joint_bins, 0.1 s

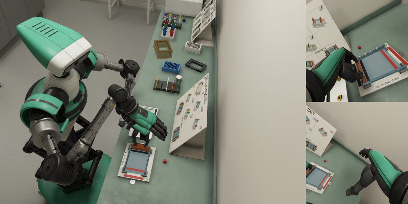R joints 104 57 -54 108 77 -103 45, 485 -232 1201, 0 0 -100, 100 0 0, 96, tips 15 -24 116, 21 118 117, 4 119 118, -13 119 114, -28 115 94. L joints 71 29 -83 119 29 -81 93, 439 -56 871, 1 -25 -97, -100 1 -1, 21, tips 14 -21 124, 15 -70 125, 6 -43 68, -10 -41 61, -21 -40 55. Torso joints 237. Base. Camera 573 -909 2031, -7 71 -70, 98 16 6

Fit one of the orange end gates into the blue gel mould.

128 128 128 128 128 128 128 255 128 128 128 128 128 128 128 128 128 128 128 128 128 128 128 128 128 128 128 128 128 128 16 128 130 129 128 127 128 128 128 128 128 128 128 128 128 128 128 128 128 128
